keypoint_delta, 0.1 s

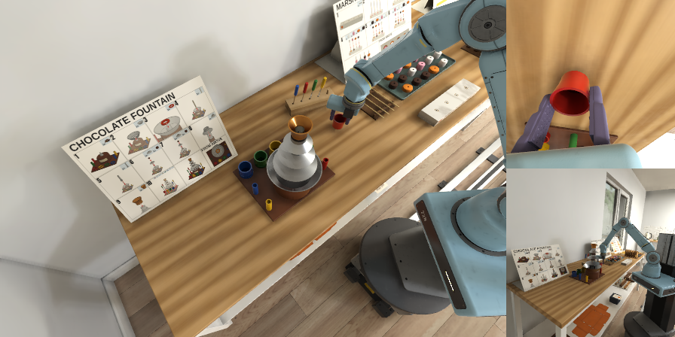R 284 722 601, 1 100 1, 91 0 -42, 44. Camera 1555, -6 87 50, 100 7 0

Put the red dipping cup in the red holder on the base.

R481476493509499497492499505
